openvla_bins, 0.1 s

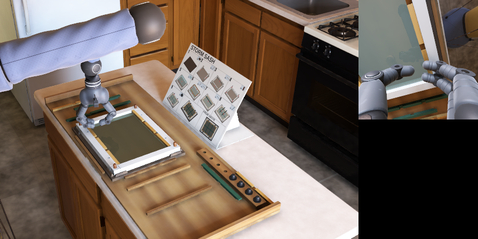R -329 21 1949, -1 84 54, -98 9 -15, 16, tips 0 -20 158, 15 19 160, -15 19 160. Base. Camera 1150, 1 -84 -54

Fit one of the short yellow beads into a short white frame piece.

124 121 139 128 140 136 28 128 128 128 128 128 128 128 128 128 128 128 128
